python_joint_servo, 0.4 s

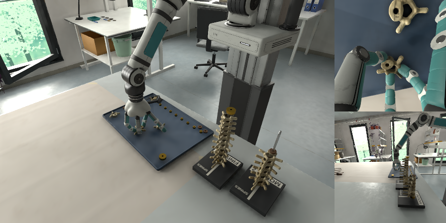R joints -5 65 77 0 38 -20, 677 51 21, 0 0 -100, 91 40 0, 29, tips 0 -22 146, 104 -34 137, 13 18 146, -13 19 146, -106 -34 135. Torso joints 887. Base. Camera 974 721 626, -45 -68 -59, -83 56 -2
arm.servo_j([-0.079, 1.130, 1.346, 0.008, 0.662, -0.343])
arm.gripper.move(0.029)
arm.move_thumb(0.000, -0.022, 0.146)
arm.move_index(0.104, -0.034, 0.137)
arm.move_middle(0.013, 0.018, 0.146)
arm.move_ring(-0.013, 0.019, 0.146)
arm.move_little(-0.106, -0.034, 0.135)
torso.move(0.887)
base.move(0.000, 0.000, 0.000)

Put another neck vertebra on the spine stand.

arm.servo_j([-0.079, 1.120, 1.351, 0.008, 0.667, -0.343])
arm.gripper.move(0.014)
arm.move_thumb(0.000, -0.009, 0.139)
arm.move_index(0.098, -0.032, 0.141)
arm.move_middle(0.006, 0.008, 0.140)
arm.move_ring(-0.007, 0.009, 0.141)
arm.move_little(-0.098, -0.032, 0.141)
